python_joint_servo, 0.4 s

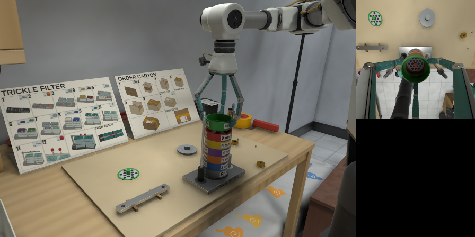R joints 49 83 -55 130 -97 89 15, 314 -310 1034, 0 0 -100, -87 -50 0, 78, tips 0 -45 199, 39 22 199, -39 23 199. Torso joints 484. Base. Camera 204 441 1301, 29 -90 -33, -95 -31 2
arm.servo_j([0.863, 1.452, -0.965, 2.267, -1.699, 1.548, 0.268])
arm.gripper.move(0.078)
arm.move_thumb(0.000, -0.045, 0.199)
arm.move_index(0.039, 0.022, 0.199)
arm.move_middle(-0.039, 0.023, 0.199)
torso.move(0.484)
base.move(0.000, 0.000, 0.000)

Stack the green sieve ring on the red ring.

arm.servo_j([0.850, 1.448, -0.975, 2.263, -1.713, 1.532, 0.268])
arm.gripper.move(0.063)
arm.move_thumb(0.000, -0.042, 0.199)
arm.move_index(0.035, 0.020, 0.198)
arm.move_middle(-0.034, 0.019, 0.199)
